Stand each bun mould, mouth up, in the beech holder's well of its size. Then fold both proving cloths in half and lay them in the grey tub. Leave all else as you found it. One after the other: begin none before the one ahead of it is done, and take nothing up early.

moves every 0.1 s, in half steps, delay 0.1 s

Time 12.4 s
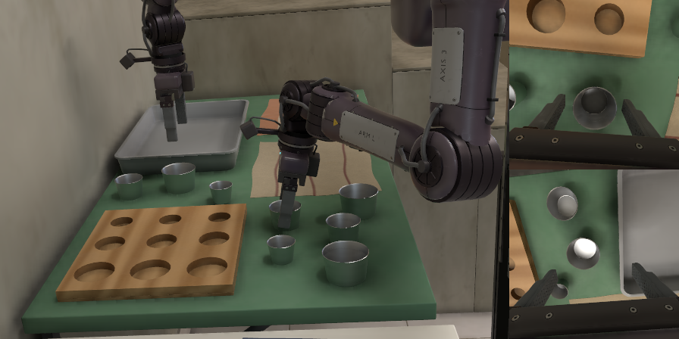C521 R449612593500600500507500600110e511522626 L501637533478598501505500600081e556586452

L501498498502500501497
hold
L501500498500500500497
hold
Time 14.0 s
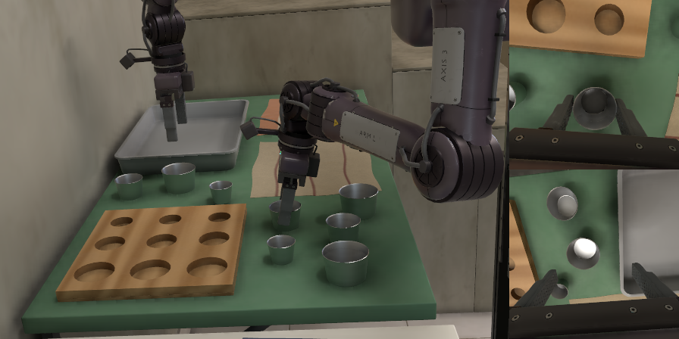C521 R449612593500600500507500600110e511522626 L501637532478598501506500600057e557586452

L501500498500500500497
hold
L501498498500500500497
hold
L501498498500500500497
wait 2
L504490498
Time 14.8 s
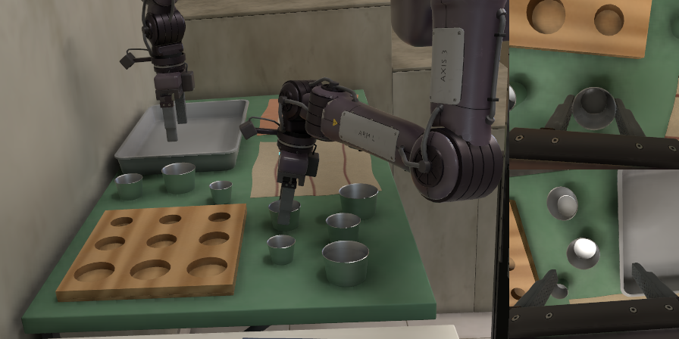C521 R449612593500600500507500600110e511522626 L500637533479598501506500600057e557586453

L504480498
L501466498
L497454498
L484448495
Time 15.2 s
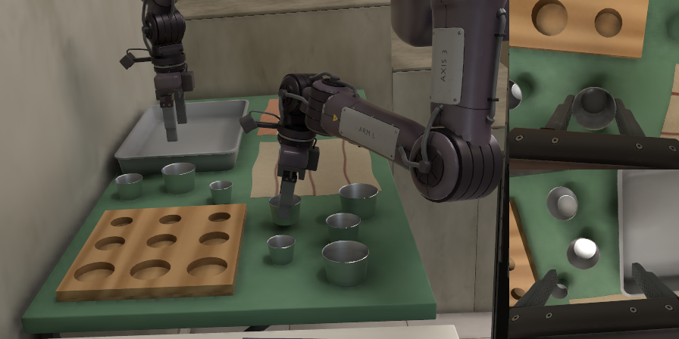C521 R449612593500600500507500600110e511522626 L501633532479598501506500600057e556586453

L463450492500500503500
L437468487
L418488483500500500500
L410496479
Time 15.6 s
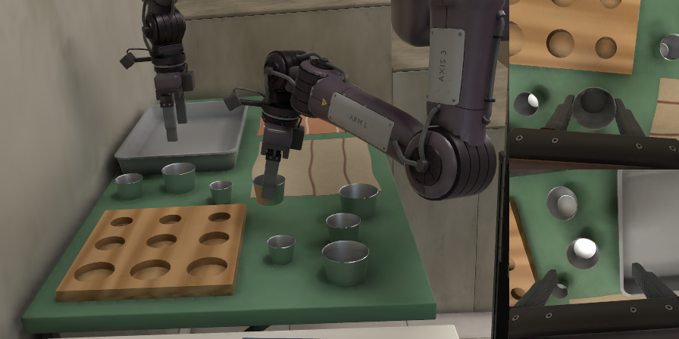C521 R449612593500600500507500600110e511522626 L489623530478597501506500600057e555587460

L409496481
L411498482
L411496482
L410496479
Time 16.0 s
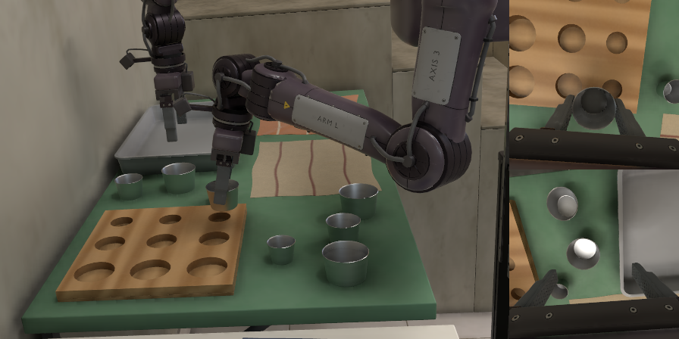C521 R449612593500600500507500600110e511522626 L469623527478598501506500600057e548587469

L410496479
L412496481
L412496481
L415496483
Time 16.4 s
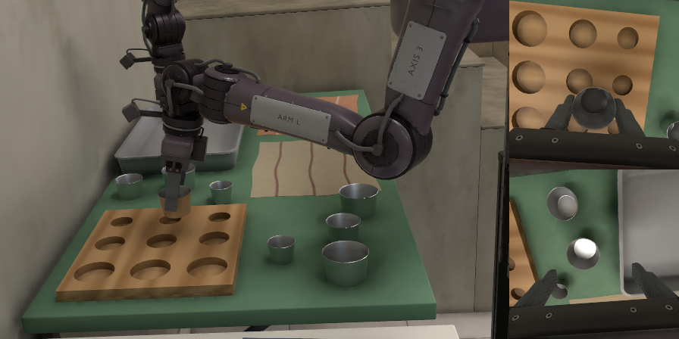C521 R449612593500600500507500600110e511522626 L448623523478598501506500600057e536583477

L421496482
L429496484
L436498484
L450506487
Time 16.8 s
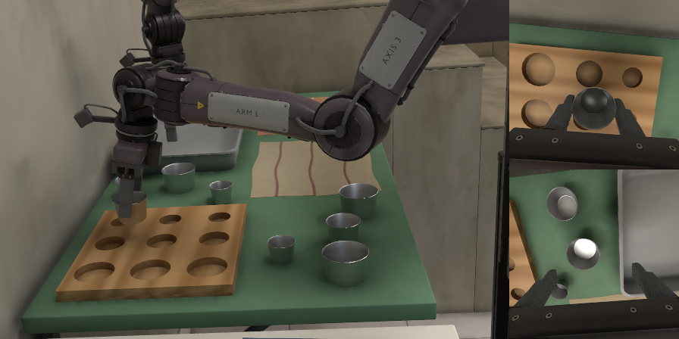C521 R449612593500600500507500600110e511522626 L431623520478598501506500600057e524576480

L463516489
L478524493
L491526496
L500522497
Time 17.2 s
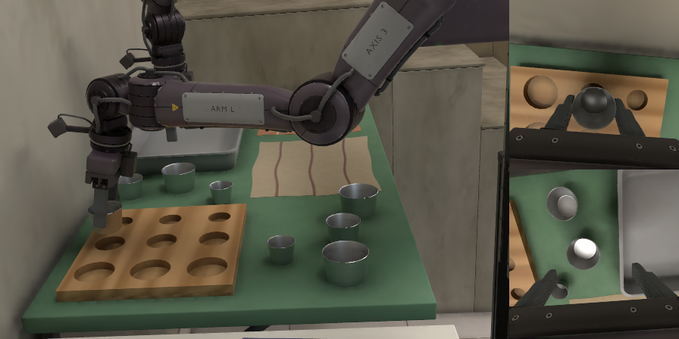C521 R449612593500600500507500600110e511522626 L423627518478598501506500600057e519572482

L502512497
L502504497
hold
hold
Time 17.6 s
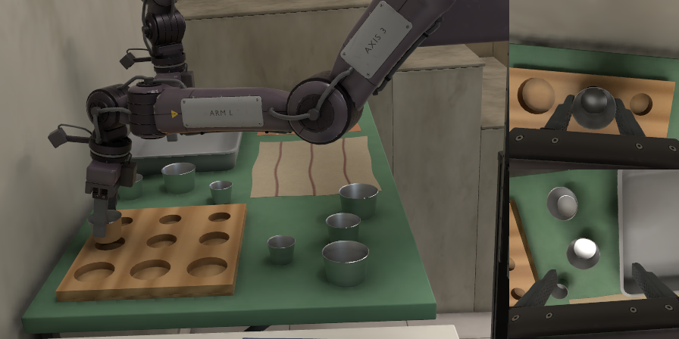C521 R449612593500600500507500600110e511522626 L423630518478598501506500600057e519572481

hold
L504500498
L504504498
L502508497
L501510498
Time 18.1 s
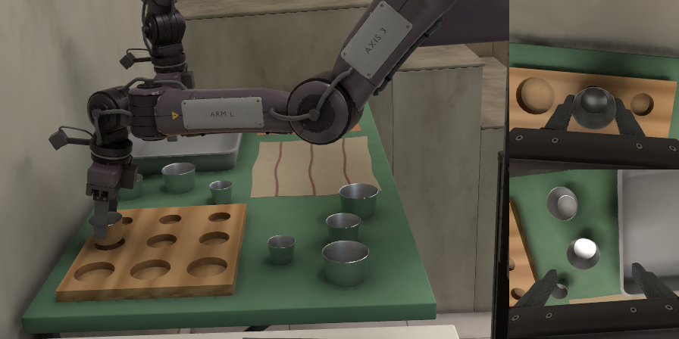C521 R449612593500600500507500600110e511522626 L423631518478598501506500600057e519572481

L501508498
L501508498
L502508497
L504508498
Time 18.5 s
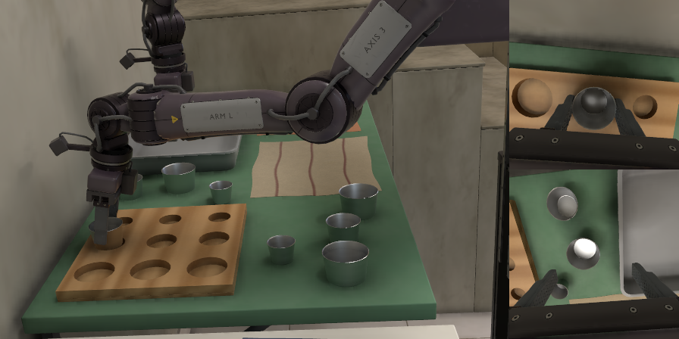C521 R449612593500600500507500600110e511522626 L423634518478598501506500600057e519572482

L504510498
L504510498
L502506497
L501504498
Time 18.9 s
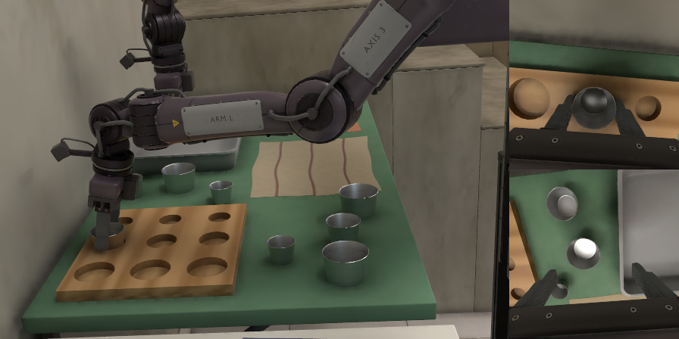C521 R449612593500600500507500600110e511522626 L423636518478598501506500600057e519572482

hold
L501498498
hold
hold
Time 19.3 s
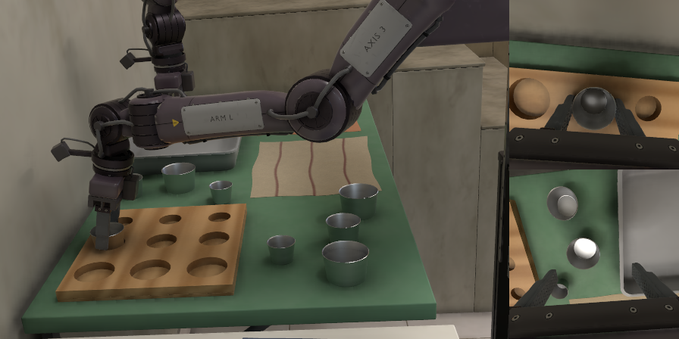C521 R449612593500600500507500600110e511522626 L423636518478598501506500600057e518572482

hold
hold
hold
L502498497500500500518
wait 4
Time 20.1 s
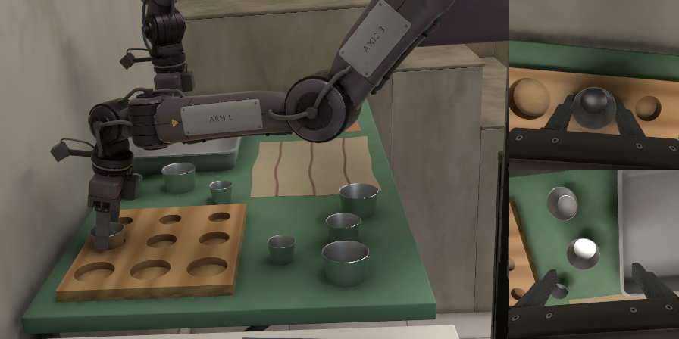C521 R449612593500600500507500600110e511522626 L423636518478598501506500600069e518572482

hold
hold
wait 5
L504490498
L504478498
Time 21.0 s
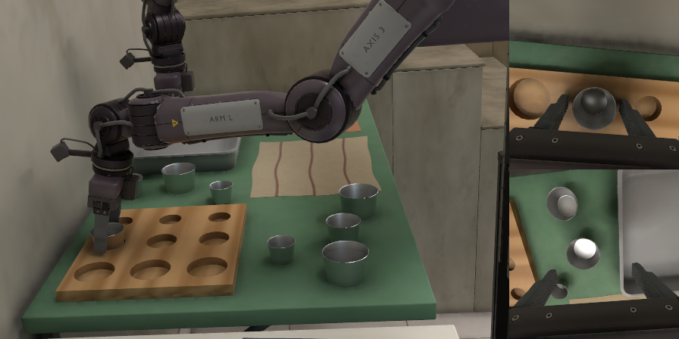C521 R449612593500600500507500600110e511522626 L423636518478598501506500600075e519572482

L502464497
L505454496
L522450491
L542450484500500500503
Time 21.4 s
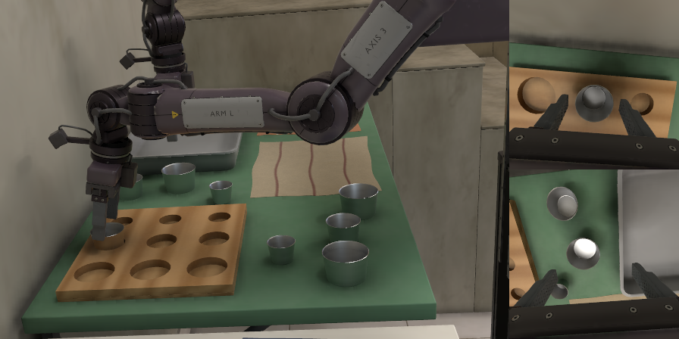C521 R449612593500600500507500600110e511522626 L424627518478598501506500600075e521574481

L567470475
L583490470500500500505
L591500466
L591500466500500500507
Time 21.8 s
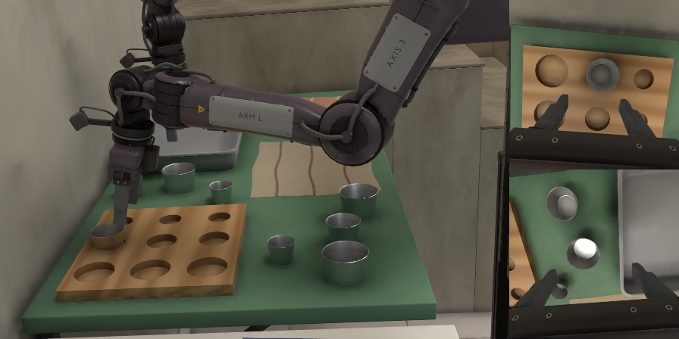C521 R449612593500600500507500600110e511522626 L436622513478597501506500600075e531581476

L590502468
L590502468
L590502468
L591500466501500498504
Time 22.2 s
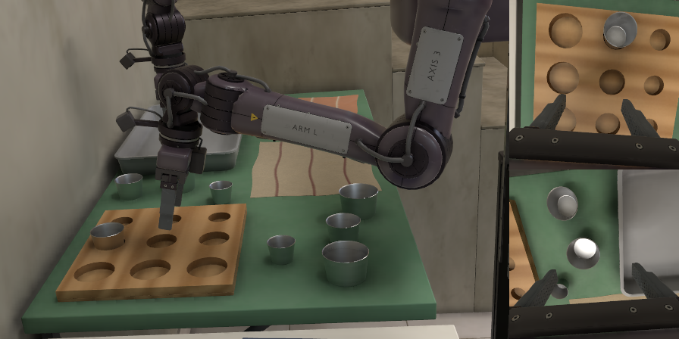C521 R449612593500600500507500600110e511522626 L458622505477597501506500600082e554588467

L591500466
L590500468500500500503
L590502468
L590502468
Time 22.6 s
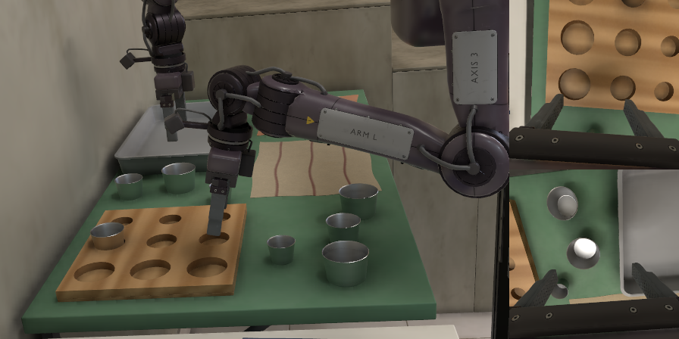C521 R449612593500600500507500600110e511522626 L478622498477597502506500600089e574587458

L590500468
L589500469498500499504
L590500468
L588500467
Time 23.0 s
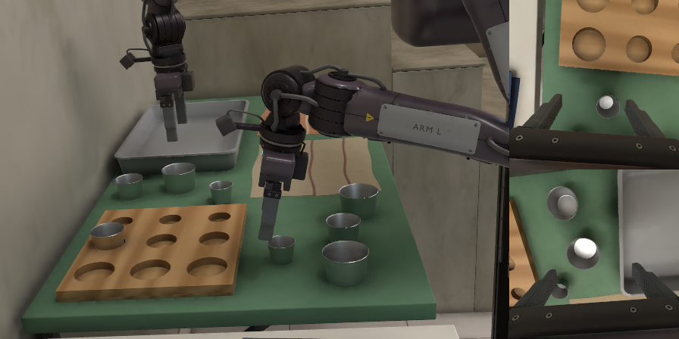C521 R449612593500600500507500600110e511522626 L496622492478597501506500600093e588582450

L584500469
L579504472500498500503
L568514476
L552528482501500498500
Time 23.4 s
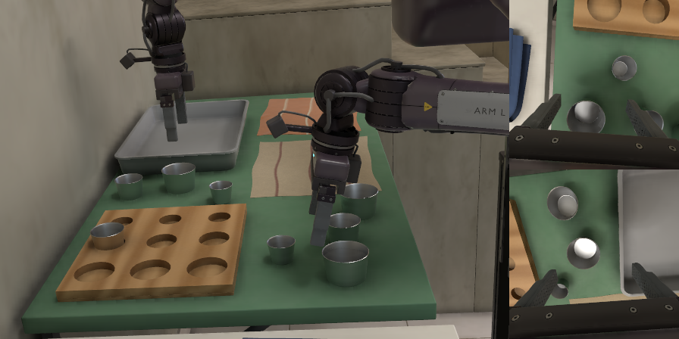C521 R449612593500600500507500600110e511522626 L516623485478597501505500600096e604564432

L530540490
L514544495
L503538500
L502532501e478506486
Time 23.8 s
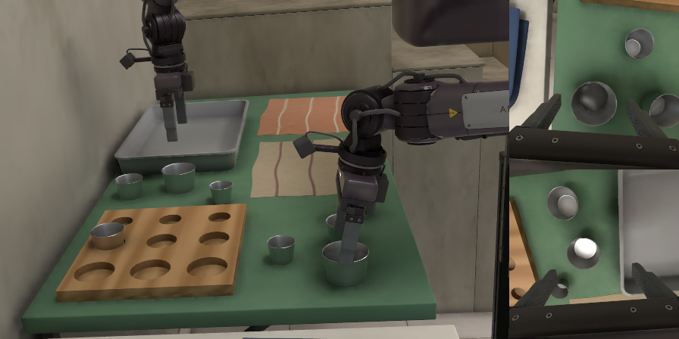C521 R449612593500600500507500600110e511522625 L522630483478598502505500600096e605561428

L504524501e482504487
L503516500e494504501
Le501504506
Le501504506
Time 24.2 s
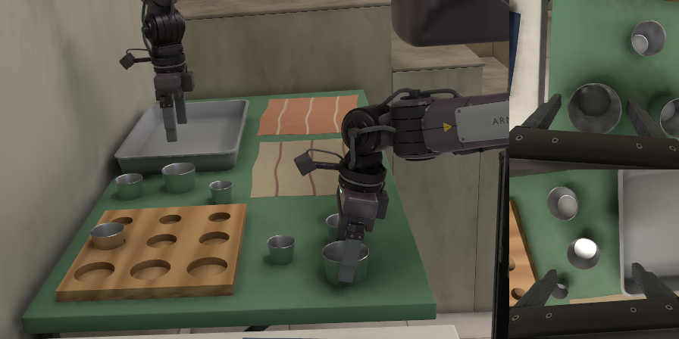C521 R449612592500600500507500600110e511522625 L521636483478598502505500600096e601561426

L503500500e504504505
Le502504507
Le501504506
Le502504504
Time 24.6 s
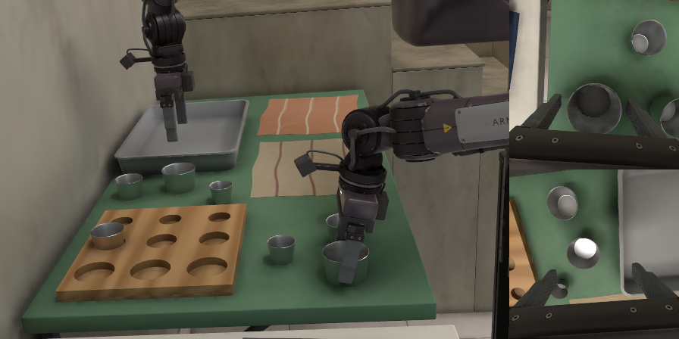C521 R449612593500600500507500600110e511522625 L522636483478598502505500600096e602562426

L503500500500500500497
hold
hold
L502498501500500500497
hold
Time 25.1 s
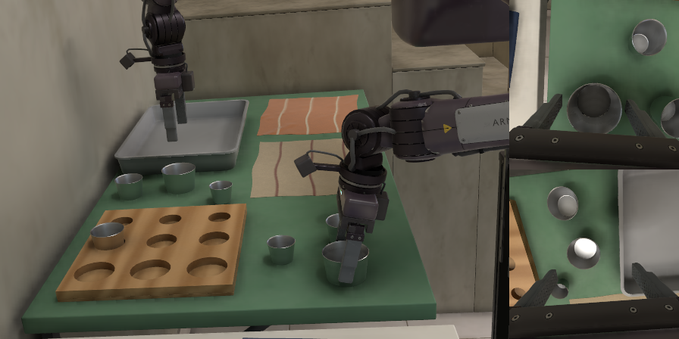C521 R449612593500600500507500600110e511522626 L522636483478598502505500600093e602562426

L501500498500500500497
L503500500
L503500500500500500497
hold
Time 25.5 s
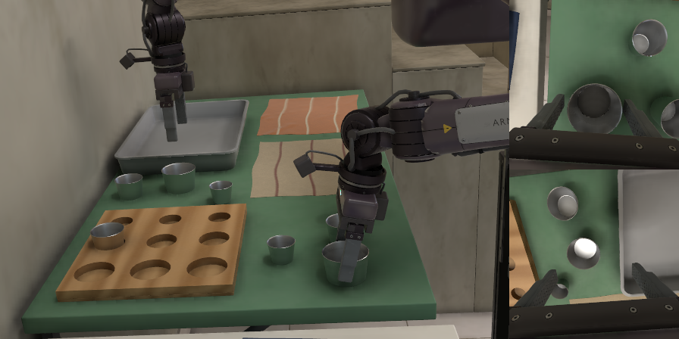C521 R449612593500600500507500600110e511522626 L522636483479598502505500600084e602562427

L503498500500500500497
hold
L502500501500500500497
hold
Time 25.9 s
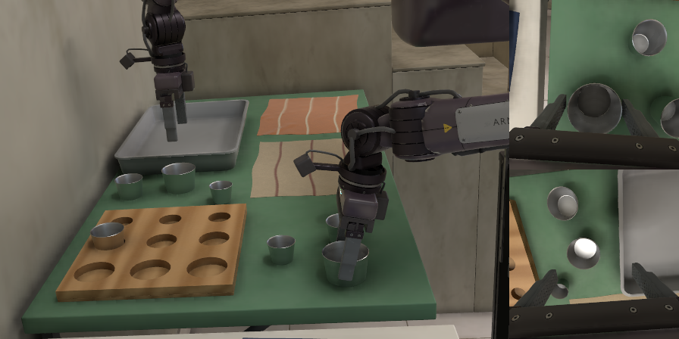C521 R449612593500600500507500600110e511522626 L522636483479598501505500600078e602562427

L502500501500500503497
hold
L501498498500500500497
L503498500
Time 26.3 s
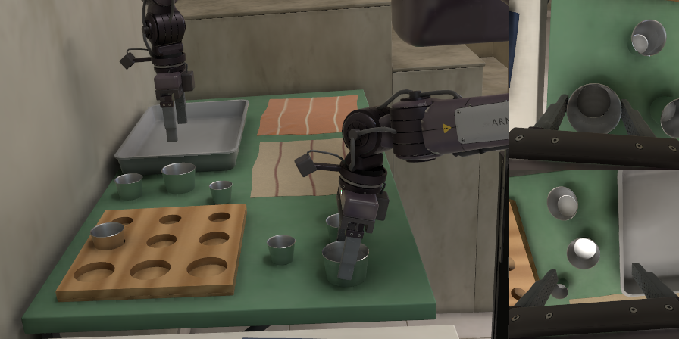C521 R449612593500600500507500600110e511522626 L521636483478598502505500600072e601562426

L504500501500500500497
hold
L503500500500500500497
L503500500500500500497
